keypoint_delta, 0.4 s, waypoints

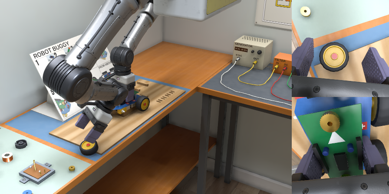R -100 746 1532, 0 100 0, -74 0 67, 63. L -215 734 1222, -59 77 -22, -47 -11 88, 82. Base. Camera 1672, 0 44 90, 100 1 0

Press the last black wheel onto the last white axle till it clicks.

R500499501489500510511500490 L500504500500501500501501501 B500500500
